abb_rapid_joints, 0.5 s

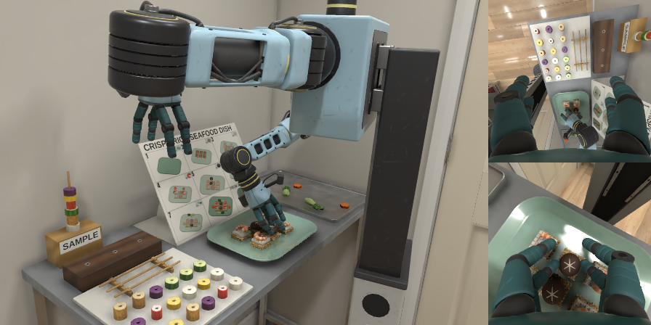R joints 30 27 -79 99 62 -100 -36, 194 -97 50, -53 -16 -83, -30 95 0, 37, tips 19 -27 131, 19 26 131, -19 24 131, -19 -24 130. L joints 93 74 -84 136 -84 95 41, 341 241 345, 0 0 -100, 93 -36 0, 112, tips 19 66 131, 19 -66 131, -19 -66 131, -19 66 131. Torso joints 861. Base. Camera -134 899 560, 38 -87 -30, -91 -41 4
T_ROB_R: MoveAbsJ [29.7,27.3,-79.3,99.4,62.0,-100.1,-35.6], vmax, fine, tool0;
T_ROB_R: g_MoveTo 36.6;
T_ROB_R: Set_thumb [18.6,-27.0,131.4];
T_ROB_R: Set_index [18.6,25.8,131.3];
T_ROB_R: Set_middle [-18.6,23.7,130.8];
T_ROB_R: Set_ring [-18.6,-24.0,130.5];
T_ROB_L: MoveAbsJ [92.7,74.4,-84.5,135.9,-83.8,95.2,40.5], vmax, fine, tool0;
T_ROB_L: g_MoveTo 111.7;
T_ROB_L: Set_thumb [18.6,66.1,131.0];
T_ROB_L: Set_index [18.6,-66.1,131.0];
T_ROB_L: Set_middle [-18.6,-66.1,131.0];
T_ROB_L: Set_ring [-18.6,66.1,131.0];
Set_torso [860.5];
Set_base [0.0,0.0,0.0];

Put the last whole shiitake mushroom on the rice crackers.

T_ROB_R: MoveAbsJ [29.5,27.2,-79.6,98.5,61.5,-99.3,-36.2], vmax, fine, tool0;
T_ROB_R: g_MoveTo 41.0;
T_ROB_R: Set_thumb [18.6,-28.7,131.4];
T_ROB_R: Set_index [18.6,28.0,131.2];
T_ROB_R: Set_middle [-18.6,25.7,129.9];
T_ROB_R: Set_ring [-18.6,-26.0,130.0];
Set_base [-0.1,0.1,0.0];
